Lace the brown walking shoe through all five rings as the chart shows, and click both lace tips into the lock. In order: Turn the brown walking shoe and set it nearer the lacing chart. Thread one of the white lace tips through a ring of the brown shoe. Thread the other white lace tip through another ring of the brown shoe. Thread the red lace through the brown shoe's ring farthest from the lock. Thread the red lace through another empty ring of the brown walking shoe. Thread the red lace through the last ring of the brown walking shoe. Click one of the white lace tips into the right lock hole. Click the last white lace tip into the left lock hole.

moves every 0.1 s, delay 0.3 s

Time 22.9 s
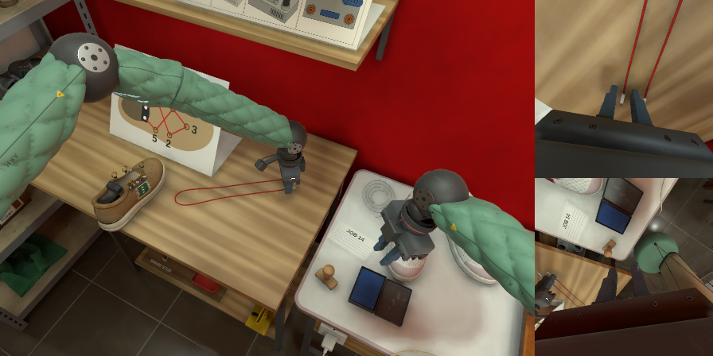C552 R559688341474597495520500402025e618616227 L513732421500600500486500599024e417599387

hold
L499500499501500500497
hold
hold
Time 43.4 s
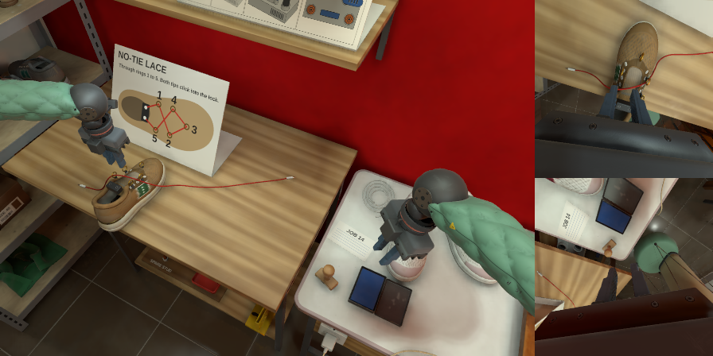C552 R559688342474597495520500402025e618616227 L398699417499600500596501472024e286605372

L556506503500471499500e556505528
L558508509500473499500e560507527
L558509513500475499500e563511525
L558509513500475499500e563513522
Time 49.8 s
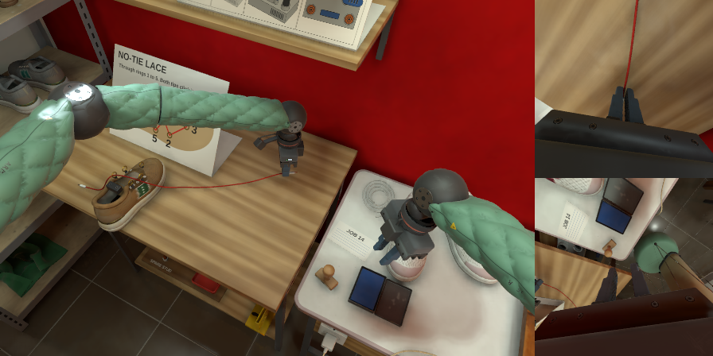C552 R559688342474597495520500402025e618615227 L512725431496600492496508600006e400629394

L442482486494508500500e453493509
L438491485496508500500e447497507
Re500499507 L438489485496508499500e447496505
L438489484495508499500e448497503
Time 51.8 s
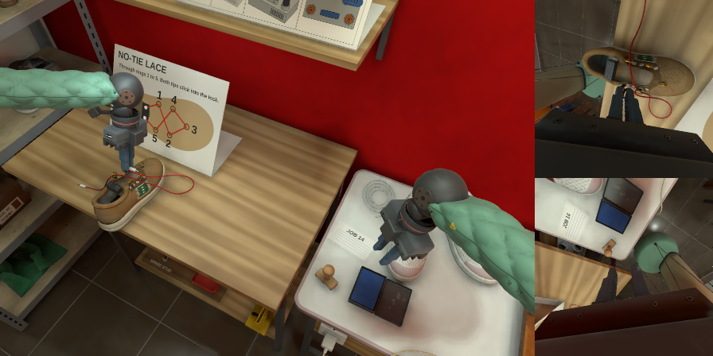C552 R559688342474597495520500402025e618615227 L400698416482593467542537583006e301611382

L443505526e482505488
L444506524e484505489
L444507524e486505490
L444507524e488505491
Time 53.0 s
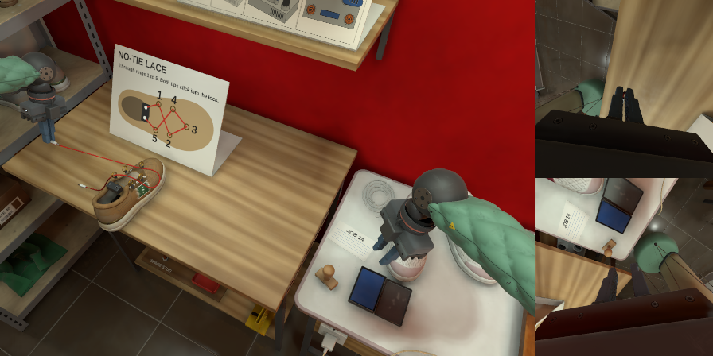C552 R559687342474597495520500402025e618616227 L331706448482593467541538583006e276615365

L481504510501499501500e509504508
L515499497
L543495485501498501500
L557493478501498501500e512498510
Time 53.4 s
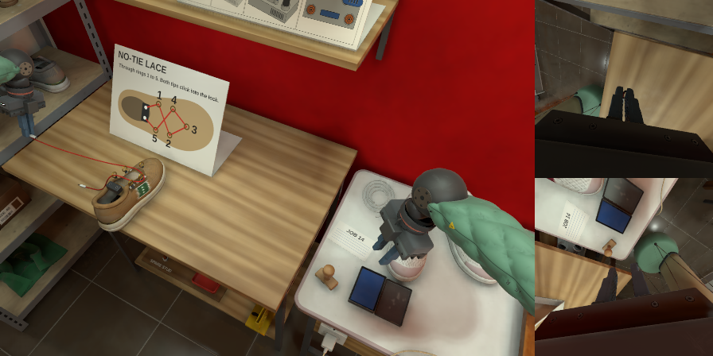C552 R558688342475597495520500402025e618615227 L313709457483593467541538583006e275617364

L560493476500497500500e516497514
L557492475499496500500e515497512
L555492473499495499500e514498511
Re500500508 L554492469499495499500
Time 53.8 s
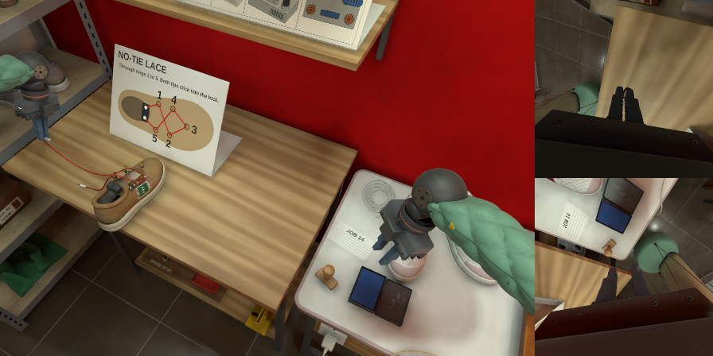C552 R558688342474597495520500402025e618616227 L330708452482593468538537585006e277616366

L553489468499494498500
L553488467499493498500
L552491467499493498500
L553490471499495498500
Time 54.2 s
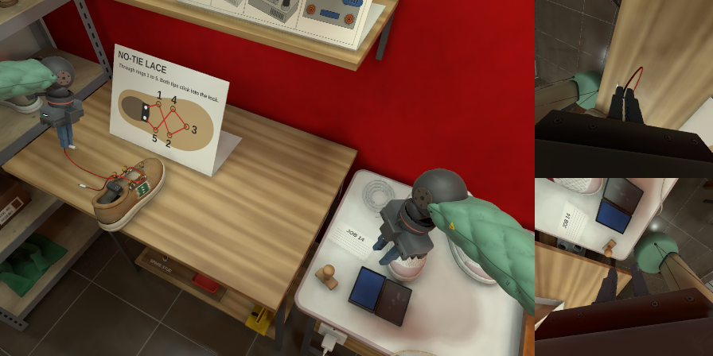C552 R558687342474597495520500402025e618616227 L352705440484593466533537587006e280614368

L557491476500497498500e526500519
L559492483e536498525
L559493490500500499500e540498526
L557494492499501499500
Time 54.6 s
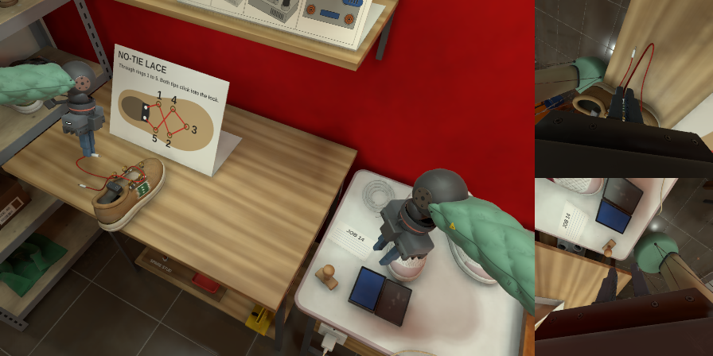C552 R559688342474597495520500402025e618616227 L375701428489593464527537589006e284614371

L549497493
L523507494500501499500
L498517494
L483519495
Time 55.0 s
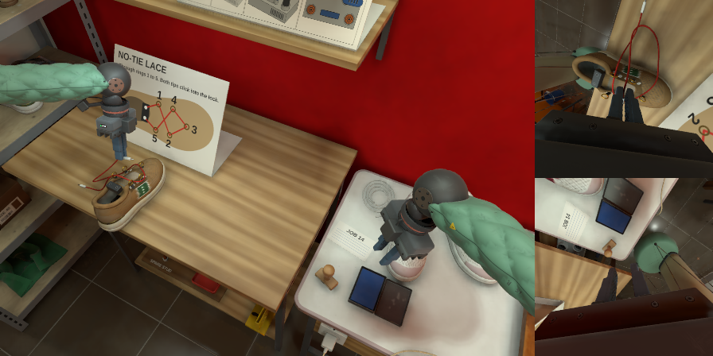C552 R559688342474597495520500402025e618616227 L399699424489593464527538588006e298613380

L484513497
L491506499
hold
hold
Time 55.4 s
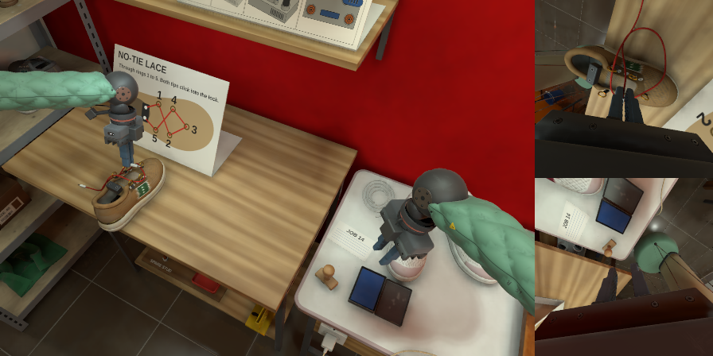C552 R558687342475597495520500402025e618616227 L399705422490593464528537588006e300616382

L499499499
hold
hold
L498500499
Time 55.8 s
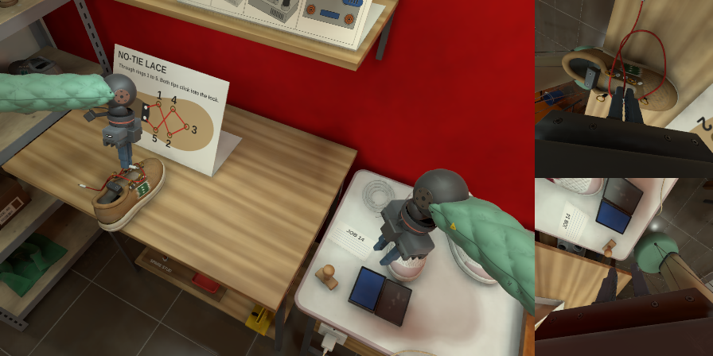C552 R559688342474597495520500402025e618616227 L398706422490593464528537588006e299617381

L498500499
hold
hold
hold
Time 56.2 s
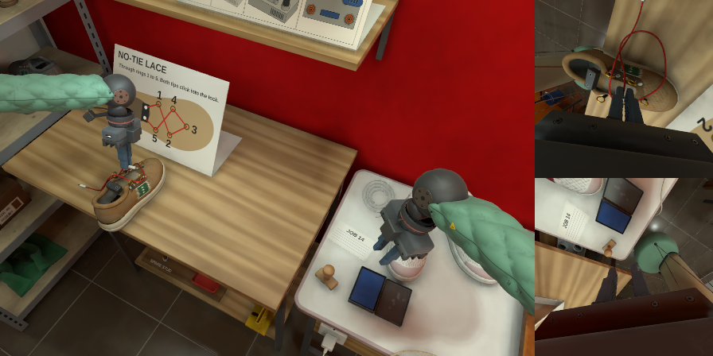C552 R559688342474597495520500402025e618616227 L398706422490593464528537588006e299617381

L498505496500501499500e505503503
L498511493e505506503
L499513493500501499500e505507503
L501511494
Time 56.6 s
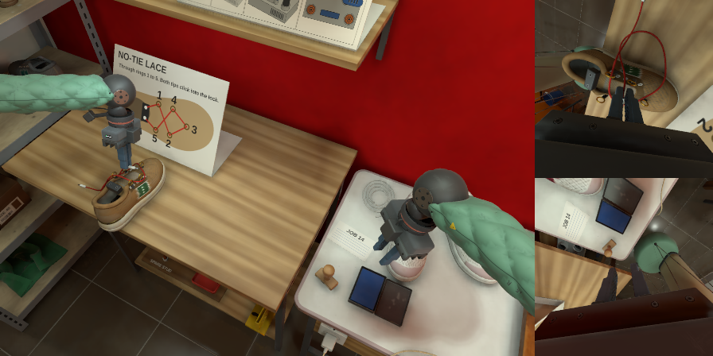C552 R559688342474597495520500402025e618616227 L398707422490593464528537588006e298617381

L504504496
L505501496
L504498498
hold
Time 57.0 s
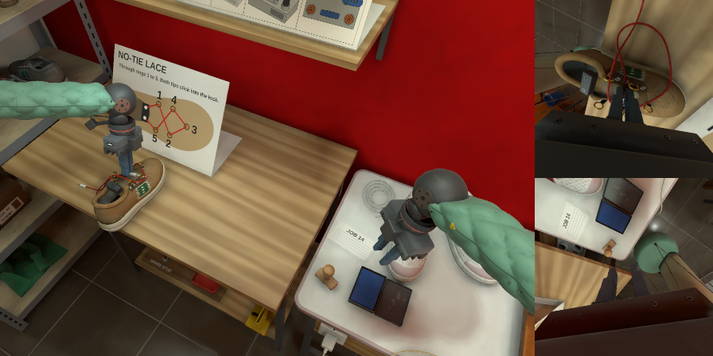C552 R559688342474597495520500402025e618615227 L398712419490593464530537588006e298618381

hold
hold
hold
hold
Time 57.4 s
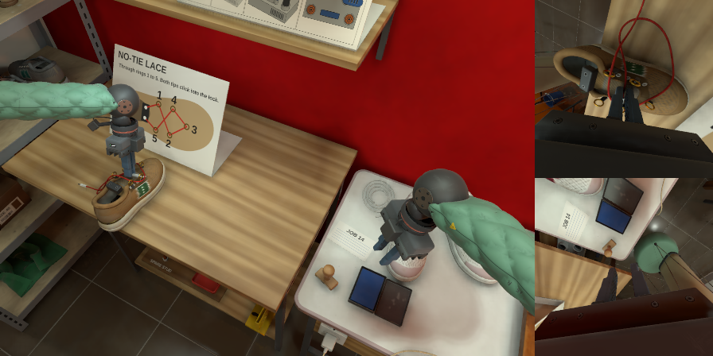C552 R559688342474597495520500402025e618615227 L400712419490593464530537588006e299618382

L500499499
hold
hold
hold
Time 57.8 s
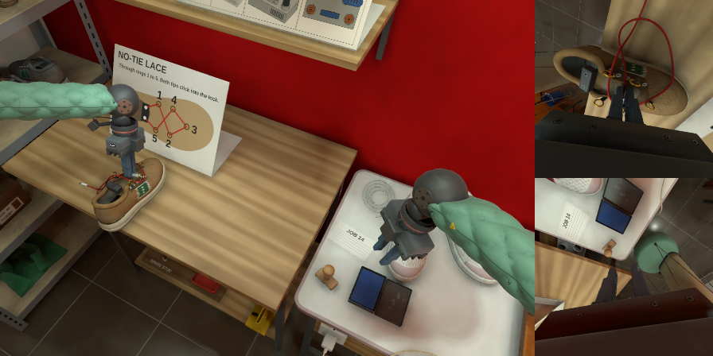C552 R559688342474597495520500402025e618615227 L400712419490593464530537588006e299618382

hold
L495497501
L492494504
L493485507
L497476508
L496465508499503502500e508485504
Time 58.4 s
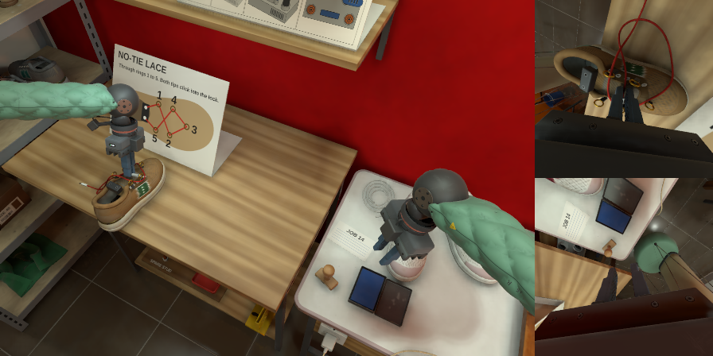C552 R559688342474597495520500402025e618615227 L399711419490593464530537588006e299618381

L493458507498505504500e509480504
L492448507498507505500e510477504
L492443506498507505500e509478503
L496437506499505504500e509474502
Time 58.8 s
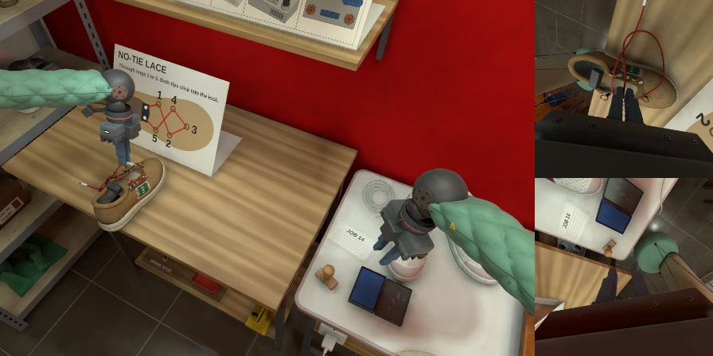C552 R559688342474597495520500402025e618615227 L397701423488592464532538587006e298615381

L500438504e508476501
L506437502e511476502
L510440499e513478503
L517447494e517479505
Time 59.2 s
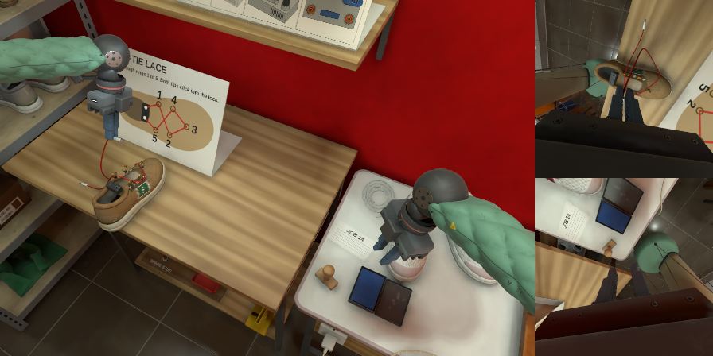C552 R559688342474597495520500402025e618615227 L395677426480591463536542584006e300604381

L522455490e519482506
L526464485e521485507
L529469482e523487508
L532471480e528477507
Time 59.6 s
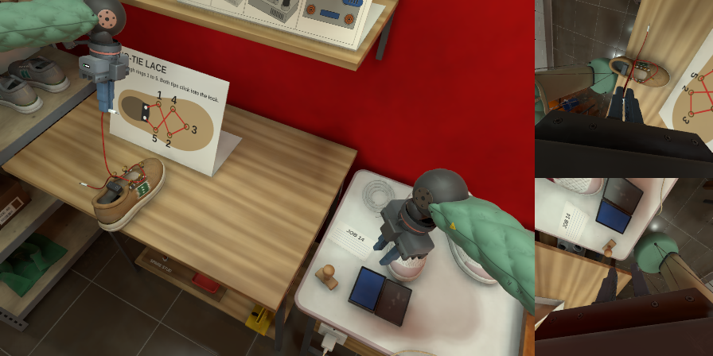C552 R559688342474597495520500402025e618615227 L401654425480591463536542584006e302594380

L532471480e530470505
L531472480e528474504
L528475481500500499500e525484505
L521481486
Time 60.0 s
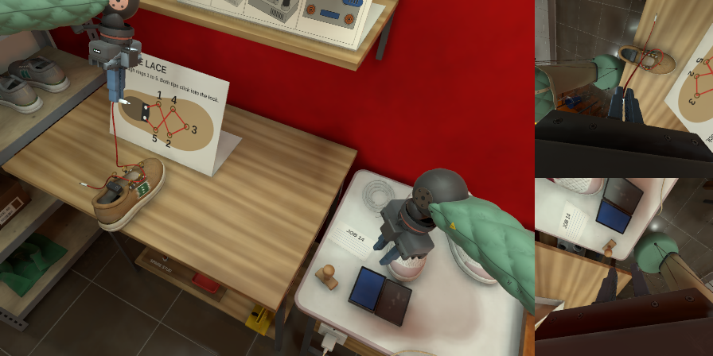C552 R559688342474597495520500402025e618615227 L414642418479591463536542583006e310586382

L514486491
L506493495
hold
hold
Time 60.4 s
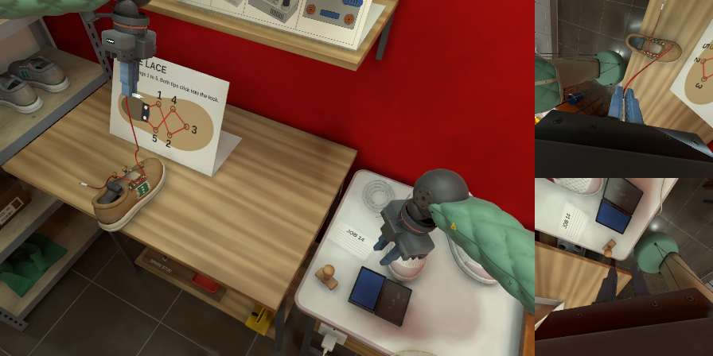C552 R559688342474597495520500402025e618615227 L425633411480591463536542583006e318576382

hold
hold
hold
hold
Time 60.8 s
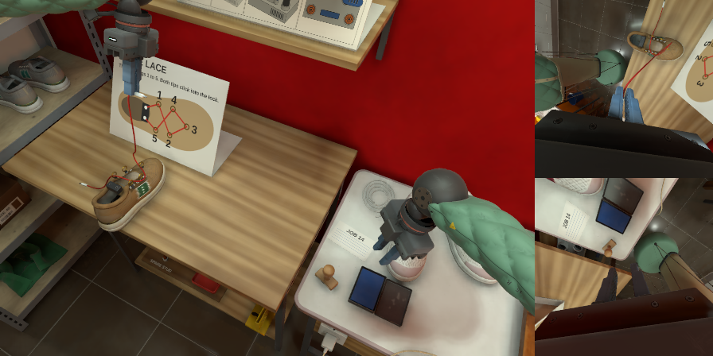C552 R559688342474597495520500402025e618615227 L426632411480591463536542583006e319576382

hold
hold
hold
hold
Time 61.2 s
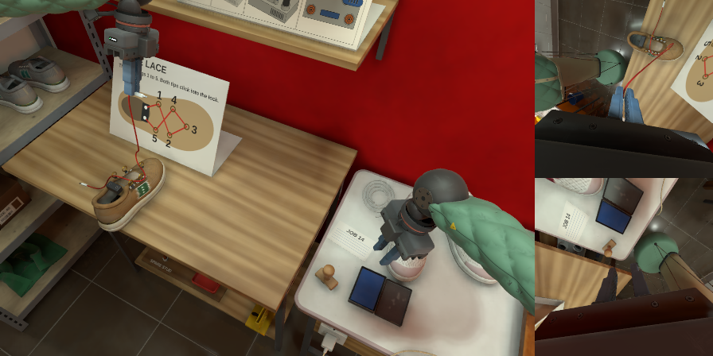C552 R559688342474597495520500402025e618615227 L426632411480591463536542583006e319576383

hold
hold
hold
hold
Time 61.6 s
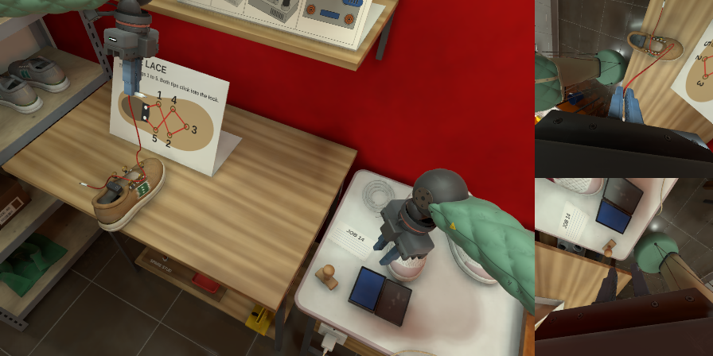C552 R559688342474597495520500402025e618615227 L426632411480591463536542583006e319576383

hold
hold
hold
hold
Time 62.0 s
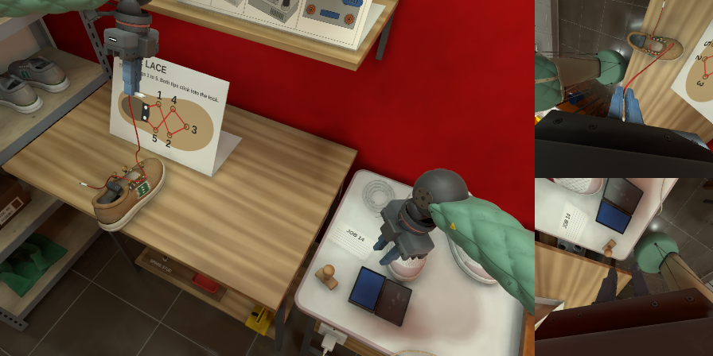C552 R559688342474597495520500402025e618615227 L426632411480591463536542583006e319576383

hold
L500497491501501499500
L502495482503501498500
L505493471505502496500
L508492464506502495500
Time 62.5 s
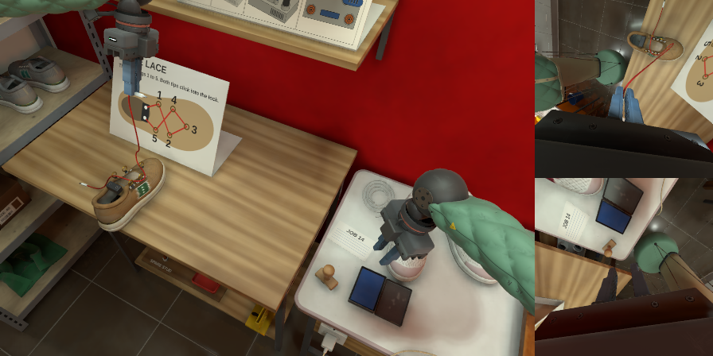C552 R559688342474597495520500402025e618615227 L426632411480591463536542583006e319576383

L512492461507503495500e500490496
L517492464506502495500
L522493469505501496500
L526494474504500497500
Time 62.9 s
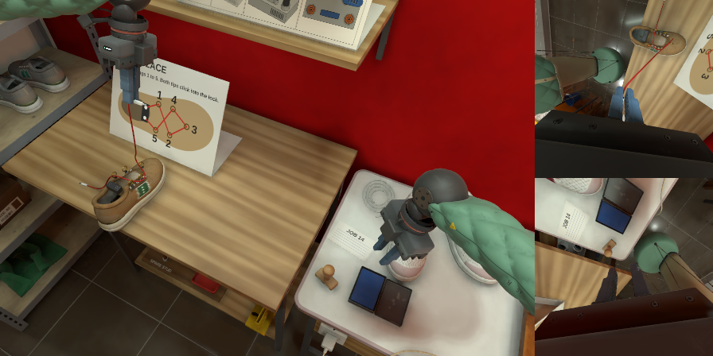C552 R559688342474597495520500402025e618615227 L428630400483594470540535585006e316574380

L529494478503500497500
L530495480504500497500
L529495480504500497500
L527495480504500498500e529491505
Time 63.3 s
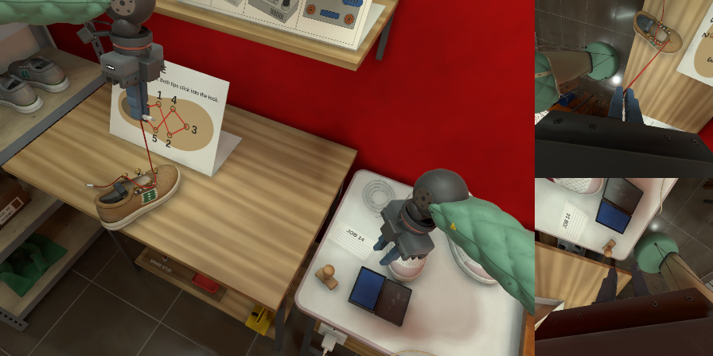C552 R559688342474597495520500402025e618615227 L437628387487597478543526586006e319569380

L522496484503500498500e525492504
L516496489
L507497494
L501499498500500499500
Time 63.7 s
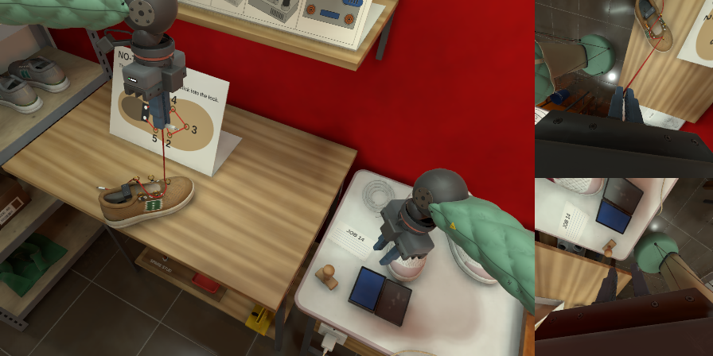C552 R559688342474597495520500402025e618615227 L450626380490598483544519588006e329565381

hold
hold
hold
hold
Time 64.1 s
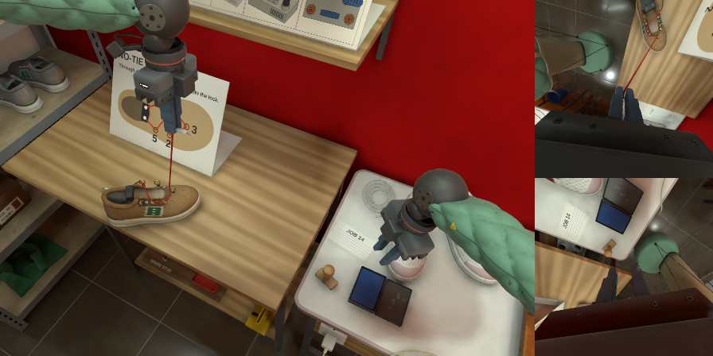C552 R559688342474597495520500402025e618615228 L454626377492598485544517588006e332563382

hold
hold
hold
hold
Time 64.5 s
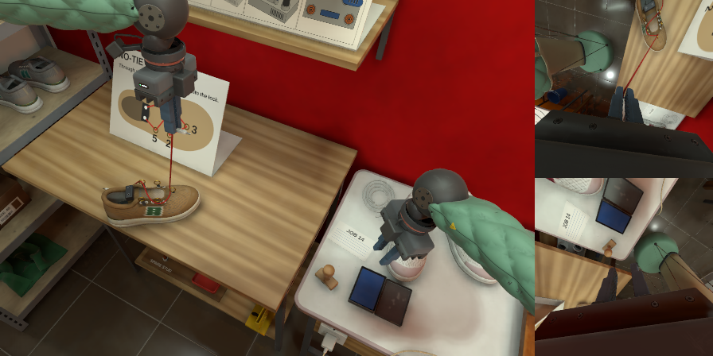C552 R559688342474597495520500402025e618615227 L454626377492598485544517588006e332563382

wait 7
L490500498501504500500
L480502498501509499500
L466504497501514498500
L455507497501518498500
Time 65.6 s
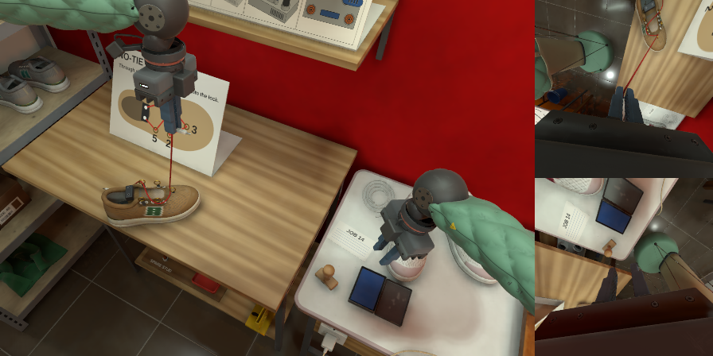C552 R559688342474597495520500402025e618615227 L454626377492598485545517588006e332563382

L448509496501522498500e457520492
L446510496501524498500e455521489
L444511496501524497500e450524485
L444512497501524497500e448526482
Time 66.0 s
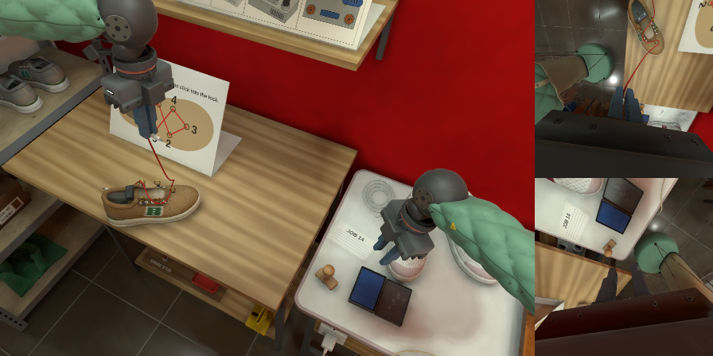C552 R559688342474597495520500402025e618615228 L440629376492599488563514576006e320568380

L445512497501523497500
L446512497500523498500
L445514498500523498500
L445517499500523497500
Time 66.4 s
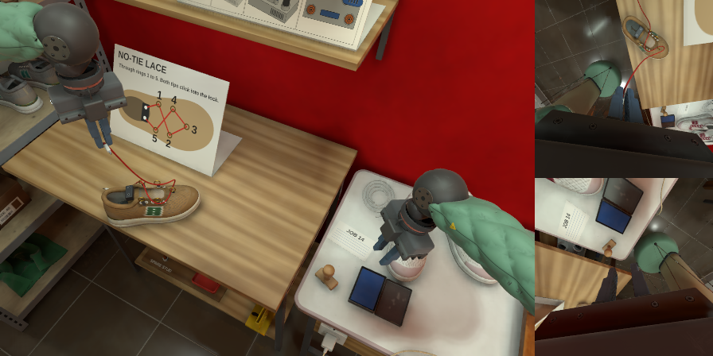C552 R559688342474597495520500402025e618615227 L417634375493599493586510550006e298577372

L448519499499524497500e455529467
L452521500499524498500e461527468
L455524503499524498500e465529469
L457526503499524497500e467527467
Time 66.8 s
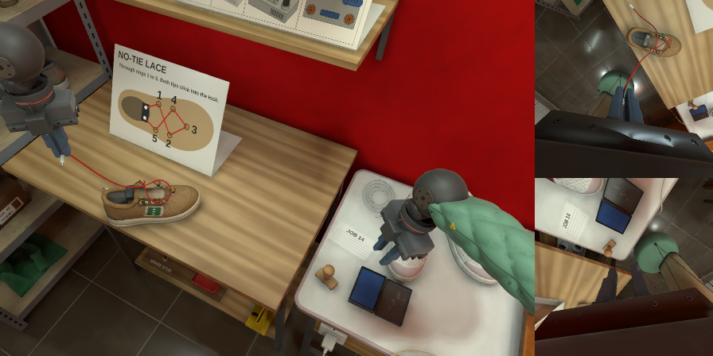C552 R559688342474597495520500402025e618615227 L395641374495600495598505520006e275590360

L460524503499522498500
L465519502499519498500
L472511500499513499500
L478502497499508499500
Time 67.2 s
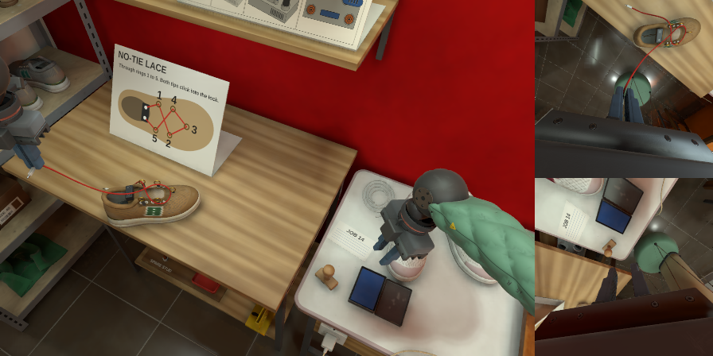C552 R559688342474597495520500402025e618616227 L377651376498600494599502485006e259601345

L484494495
L487490494
L488488494
L488488494
